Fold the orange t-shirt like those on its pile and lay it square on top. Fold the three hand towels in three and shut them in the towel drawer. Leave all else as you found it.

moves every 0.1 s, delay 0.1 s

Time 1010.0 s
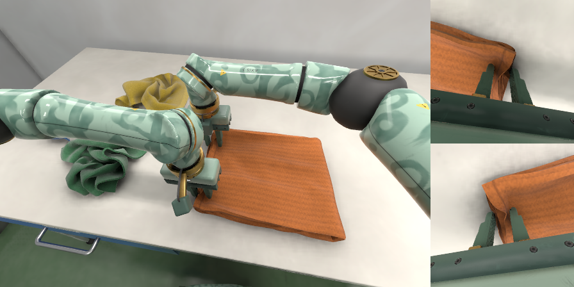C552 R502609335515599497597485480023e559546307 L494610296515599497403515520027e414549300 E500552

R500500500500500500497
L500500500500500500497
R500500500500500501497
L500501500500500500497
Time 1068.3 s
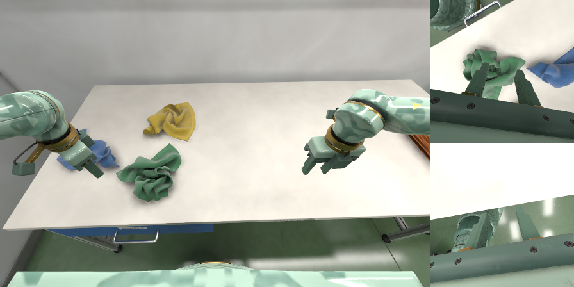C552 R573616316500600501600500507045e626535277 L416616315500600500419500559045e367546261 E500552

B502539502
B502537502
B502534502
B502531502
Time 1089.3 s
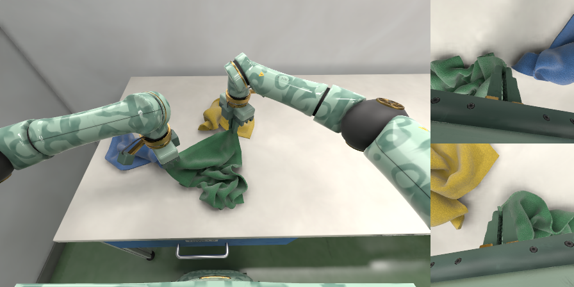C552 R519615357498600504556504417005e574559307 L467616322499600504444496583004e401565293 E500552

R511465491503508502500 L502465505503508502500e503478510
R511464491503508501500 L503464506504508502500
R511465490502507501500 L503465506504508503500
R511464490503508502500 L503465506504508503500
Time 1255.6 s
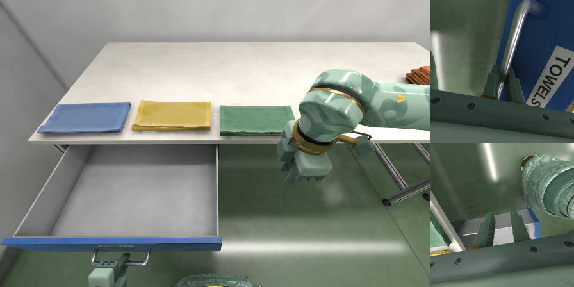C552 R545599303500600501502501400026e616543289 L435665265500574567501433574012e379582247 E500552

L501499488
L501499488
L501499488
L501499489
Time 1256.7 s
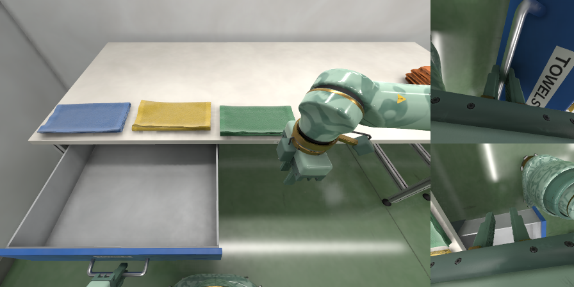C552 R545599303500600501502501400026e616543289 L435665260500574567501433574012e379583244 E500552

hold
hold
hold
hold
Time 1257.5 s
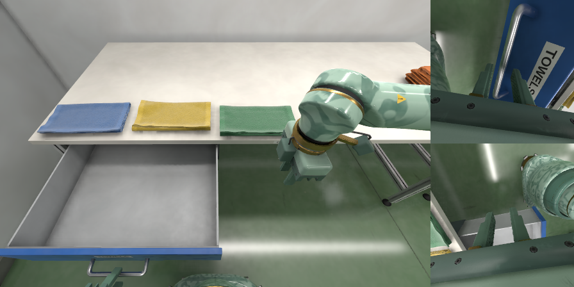C552 R545599303500600501502501400026e616543289 L432657254500576565500435576032e375578241 E500552

L465485502493500500500e475449483
L464485502492501500500
L464485502492501500500
L465486501492500500500
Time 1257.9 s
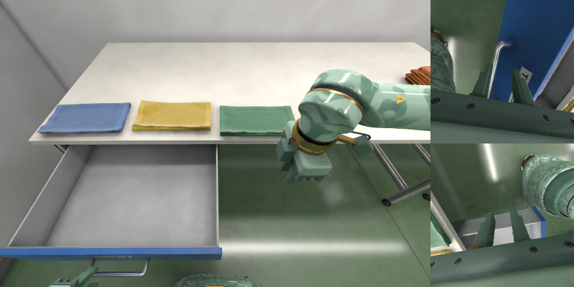C552 R545599303500600501502501400026e616544289 L417651254500583556501444583032e366555233 E500552

L464486501492500500500
L464485502492500500500
L472484504490500500500
L481483507488500500500
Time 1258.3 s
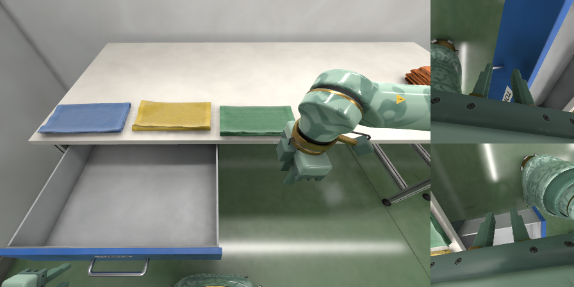C552 R545599303500600501502501400026e616543289 L403645255500590544500456590032e364535223 E500552

L485482509487501500500
L485483509488501500500
L485483509488501500500
L487483511488500500500
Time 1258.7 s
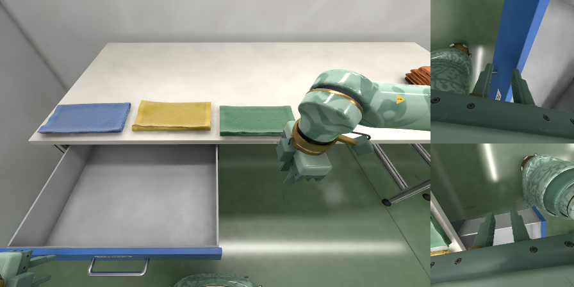C552 R545599303500600501502501400026e616543289 L396637259500596528500472596032e366522222 E500552

L500488518490500500500
L513494526493500500500
L519496529495500500500
L519496529496500501500
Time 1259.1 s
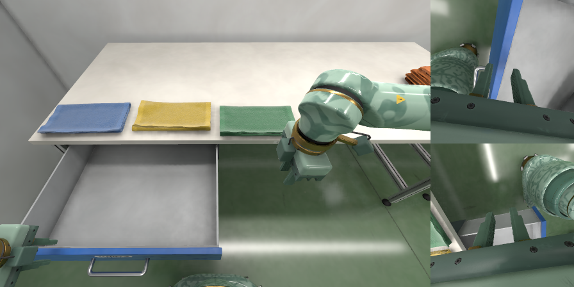C552 R545599303500600501502501400026e616543289 L399634269500599516500484599032e365523229 E500552

L519496529496500501500
L518496529495500500500
L519496530495500500500
L519496530495500500500
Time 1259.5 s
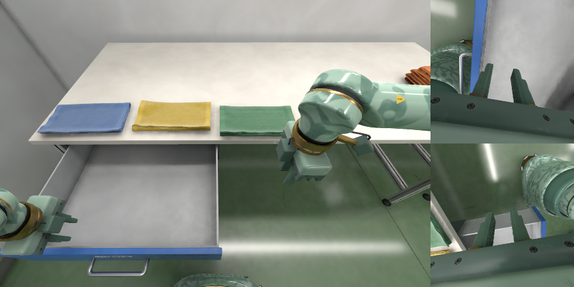C552 R545599303500600501502501400026e616543289 L407632282500600509500491600032e364539234 E500552

L519496529496500500500
L519495529497500500500
L522493529
L525492528
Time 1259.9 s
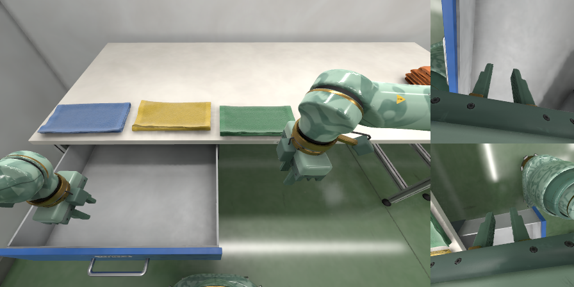C552 R545599303500600501502501400026e616543289 L416630295500600504501496600032e367558242 E500552

L526491526
L527490526502500500500
L527490526
L527491526502500500500
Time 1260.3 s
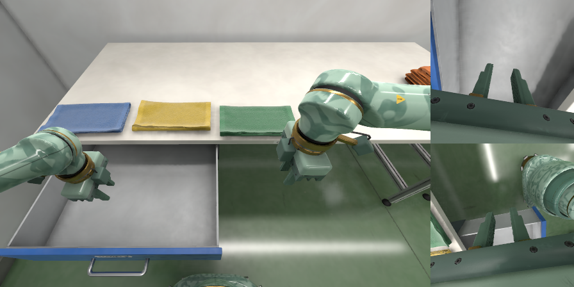C552 R545599303500600501502501400026e616543289 L427626307500600505500495600032e374570254 E500552

L527491526502500500500
L527490525502500500500
L527490526
L527490526502500500500
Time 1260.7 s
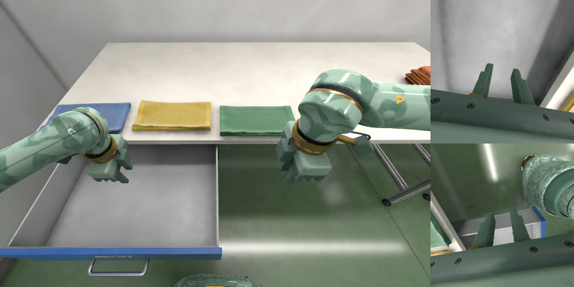C552 R545599303500600501502501400026e616543289 L439622318500600507501493600032e384575268 E500552

L527490526
L527490525502500500500
L527490526
L525491524502500500500
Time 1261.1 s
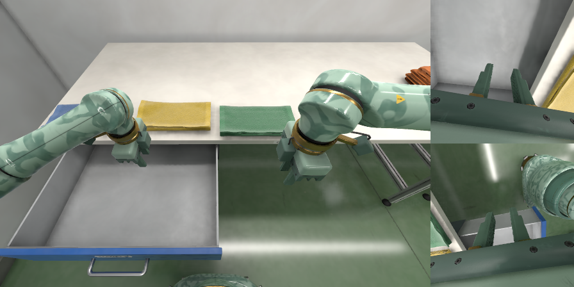C552 R545599303500600501502501400026e616543289 L450619329500600509501491600032e394576280 E500552

L516494515
hold
hold
hold
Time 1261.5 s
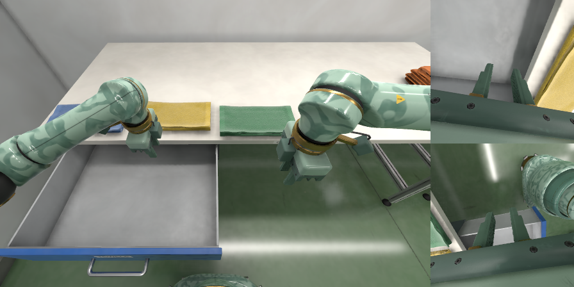C552 R545599303500600501502501400026e616543289 L454617333500599510501490599032e398576284 E500552

hold
hold
B500496500
B499487499
B499475499
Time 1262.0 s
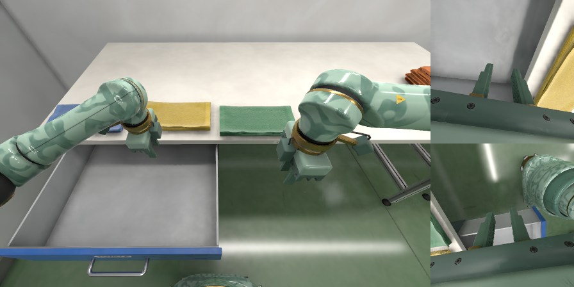C552 R545599303500600501502501400026e617543289 L455617333500599511501489599032e400576284 E500552

B498463499
B498455498
B497451498
B498453498
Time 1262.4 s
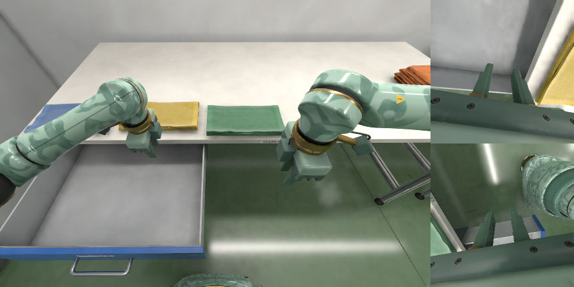C552 R545599303500600501502501400026e618543289 L454617333500599511501489599032e401576284 E500552

L500499499 B498460498
B498470498
B499482499
hold
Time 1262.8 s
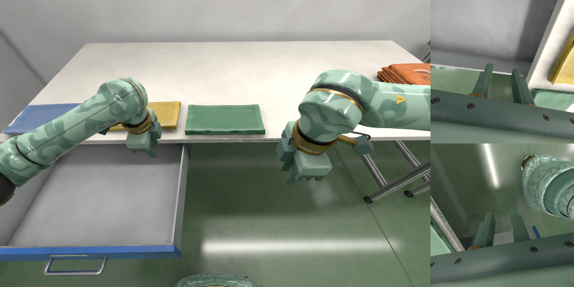C552 R544599303499600501502501400026e616543289 L454617333500599511501489599032e398576284 E500552

hold
hold
hold
hold
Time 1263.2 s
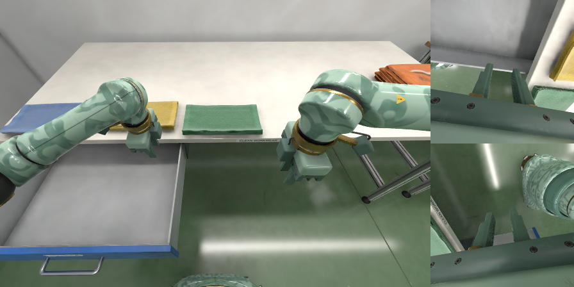C552 R545599303500600501502501400026e616543289 L454617333500599511501489599032e398576284 E500552

R499504514501500500516 L506499505500500500510
R497509528502500500500 L513499511
R497511534503500500500 L516499515501500500500
R497511534503500500500 L516499515
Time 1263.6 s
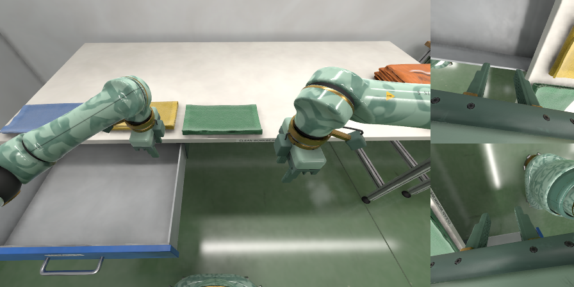C552 R544601311500600502502502400042e613545291 L458617336500599510501490599042e403576287 E500552

R497510534503501500500 L516498513
R497510534503501500500 L516498513501499500500
R497511534503500500500 L516499514
R497511534503500501500 L516499514
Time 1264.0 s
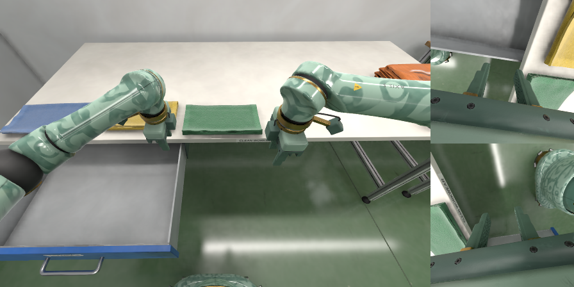C552 R543606326500600506501506400042e608547294 L465617342500599512500488599042e411576292 E500552

R497511534504500501500 L516498513501500500500
R497510534504500500500 L516498513
R497510535504500500500 L516499514502500499500
R497510534503500500500 L516499514
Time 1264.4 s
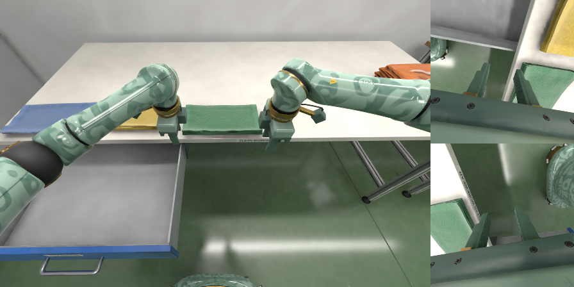C552 R542611340500600510501510400042e602549298 L471616349499599512500488599042e419575296 E500552

R497510534503501500500 L516498513
R497511534504501500500 L515499514
R498513531 L509506518
R499516528 L503513523
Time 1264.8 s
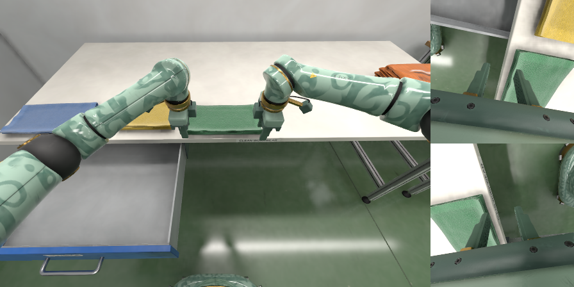C552 R541616355500599513500513401042e594552301 L478617355500599513500487599042e427574299 E500552

R499517527 L500517526
R499516524 L500516525
R499509515 L500509515
hold
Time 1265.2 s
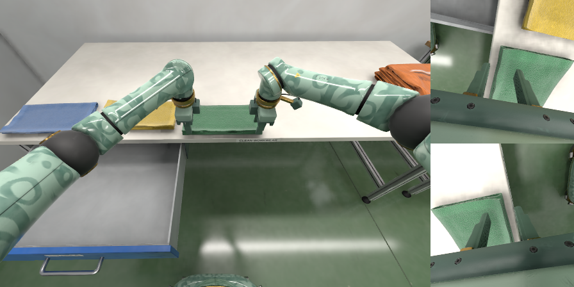C552 R541622365500599514500514401042e586556304 L478623365500599513500487599042e435573300 E500552

hold
R500500499
R500501500 L500501500
R499505501501499500500 L499505501501499500500
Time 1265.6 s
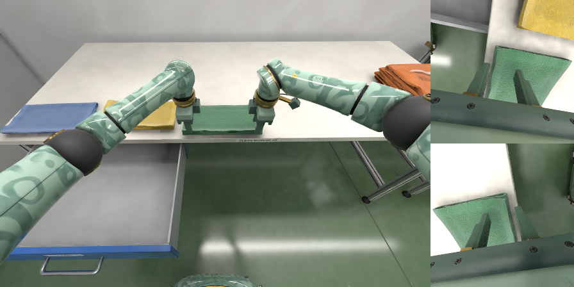C552 R541623366500599514500514401042e586556304 L478623366500599514500486599042e435573300 E500552

R498508503502499500500 L498509501502499500500
R498510504502499500500 L498511500503499500500
R498510504502499501500 L499510501503498500500
R499506502502499501500 L499506500
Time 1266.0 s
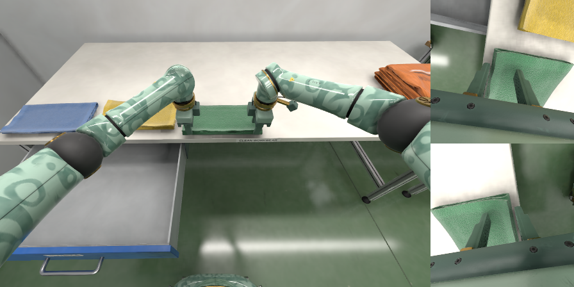C552 R540627367500599516502516401042e585558304 L477627366500599517498483599042e434576299 E500552

hold
hold
hold
hold
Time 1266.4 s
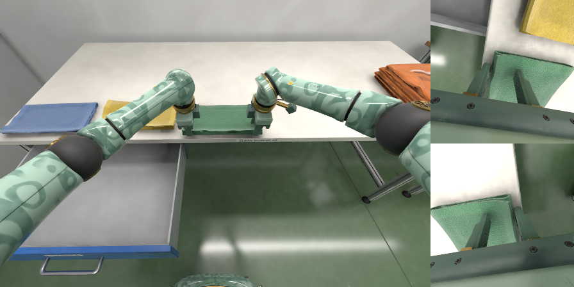C552 R540628368499598518502518402042e585559303 L477629366500598517497483598042e434576299 E500552

hold
hold
L501499499
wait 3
R500506499 L499505500
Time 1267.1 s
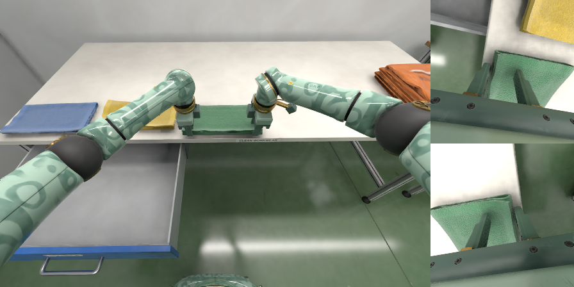C552 R540628368499598518502518402042e585559303 L477629366500598517497483598042e434576299 E500552

R499511499 L499510500
R499508500 L499508500
hold
R500501499
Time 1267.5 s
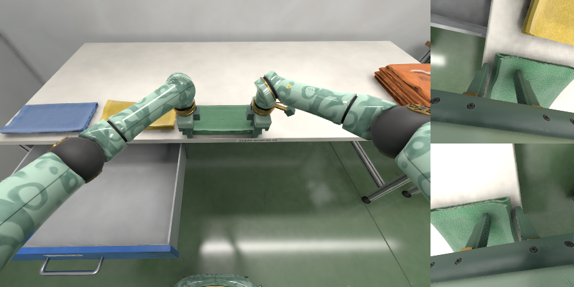C552 R540630368499598518502518402042e584560303 L477631366500598517497483598042e434577299 E500552

R500501499
hold
hold
R500501499500500500497 L500500500500500500497
R500501499500500500508
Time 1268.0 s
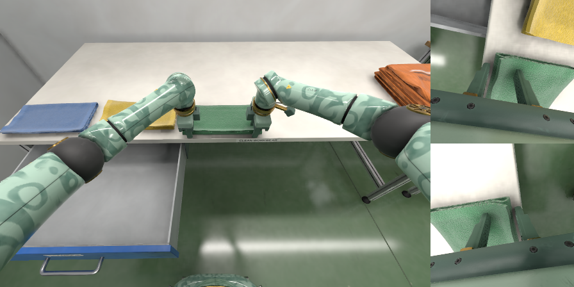C552 R540630368499598518502518402040e585561303 L477631366500598518498482598042e434577299 E500552

R500501499499500500497 L500500499500500500497
hold
R500500499499500500497 L500501499500500500497
hold
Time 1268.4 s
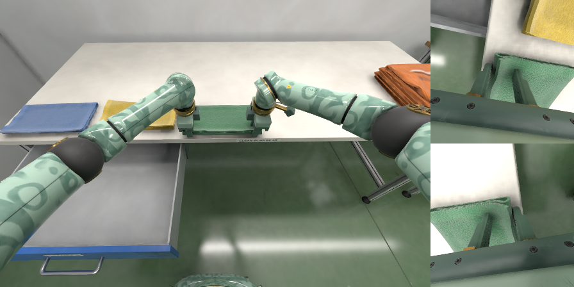C552 R540630368499598518502518402034e584560303 L477631366500598518498482598033e434577298 E500552

R500501499500500500497 L500500500500500500497
hold
R500501499500500500497 L500500500499500500497
hold
